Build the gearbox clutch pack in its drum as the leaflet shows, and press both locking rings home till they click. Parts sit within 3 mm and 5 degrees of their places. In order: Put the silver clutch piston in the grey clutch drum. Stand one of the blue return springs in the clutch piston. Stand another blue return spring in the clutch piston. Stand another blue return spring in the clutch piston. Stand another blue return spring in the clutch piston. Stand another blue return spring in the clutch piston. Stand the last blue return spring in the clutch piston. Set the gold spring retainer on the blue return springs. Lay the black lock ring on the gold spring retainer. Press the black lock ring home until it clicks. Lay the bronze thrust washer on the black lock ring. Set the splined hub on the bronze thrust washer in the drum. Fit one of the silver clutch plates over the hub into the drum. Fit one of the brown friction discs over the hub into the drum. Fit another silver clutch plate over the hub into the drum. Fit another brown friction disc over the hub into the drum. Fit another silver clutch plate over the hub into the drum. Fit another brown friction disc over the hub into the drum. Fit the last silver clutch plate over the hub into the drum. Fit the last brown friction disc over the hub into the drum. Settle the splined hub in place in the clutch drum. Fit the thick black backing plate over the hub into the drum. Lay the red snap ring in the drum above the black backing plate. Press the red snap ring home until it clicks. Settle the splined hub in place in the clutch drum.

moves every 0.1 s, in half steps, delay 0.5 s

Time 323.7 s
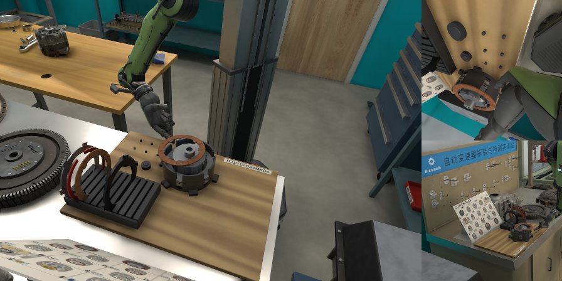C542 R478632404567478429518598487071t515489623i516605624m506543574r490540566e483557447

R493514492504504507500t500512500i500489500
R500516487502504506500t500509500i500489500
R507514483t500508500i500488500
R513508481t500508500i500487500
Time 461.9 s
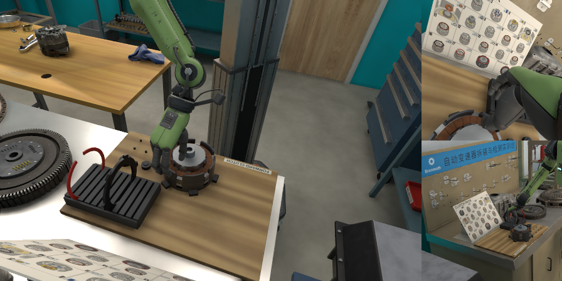C542 R486629361507600500450503414041t515520625i523577626m506576626r490540566e462529424

R476484494501436497500t502517494i499490497m499490496r500500499
R475478496499434498500t499492503i501502502m500503502r500500501
R474472499499434498500t501505499i500498500m500497500r500500499
R475466501497434499500t499490504i501505502m501505503r500500501
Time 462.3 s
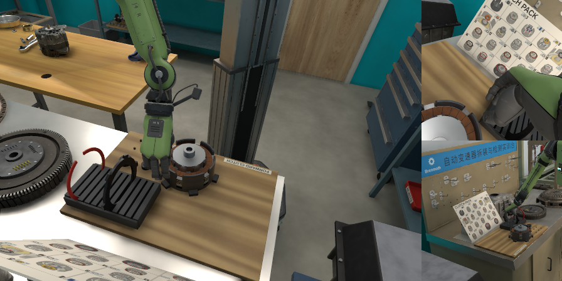C542 R481629358504600508495508400020t515530624i523565625m506564625r490540566e460520417

R474462503497434497500
R472458504493434498500t499493502
R468460505489436500500
R465462504485438499500
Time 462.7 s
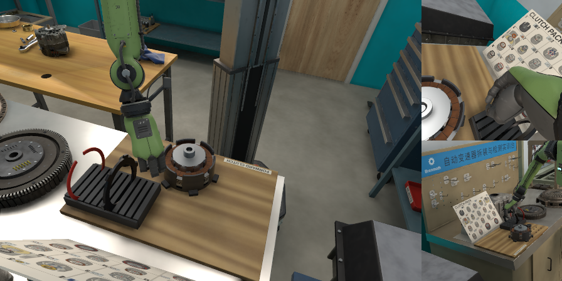C542 R475626357501599510543509410004t516539622i523559624m506559624r490540565e460515411

R468466505483446500500
R474472503485458499500
R484482504489476500500
hold
